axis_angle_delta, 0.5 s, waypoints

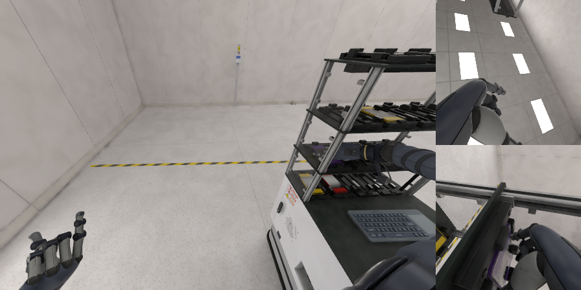R 478 -727 238, 74 -33 -59, 41 91 0, 67, tips 17 -8 123, 15 105 124, 6 43 74, -10 40 66, -21 39 60. L 405 244 351, 83 11 55, 14 91 -39, 72, tips 15 12 123, 15 -106 123, 6 -44 74, -10 -41 66, -22 -39 59. Base. Head -20 34. Camera 133 -31 680, 77 -28 -57, -34 -94 0

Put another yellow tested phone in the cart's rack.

right position: -5.9 1.0 2.7; rotation: 0.48 -0.73 -0.50 0.2; gripper: 7.1; thumb: -0.1 -0.4 0.1; index: 0.1 0.0 -0.1; middle: 0.0 0.0 0.0; ring: 0.0 0.0 0.0; little: 0.0 0.0 0.0
left position: 0.0 0.0 0.0; gripper: 7.2; index: 0.0 0.0 0.0; middle: 0.0 -0.1 -0.1; ring: 0.0 0.0 0.0; little: 0.0 0.0 0.0
base: 0.0 0.0 0.0
head: 0.2 0.0
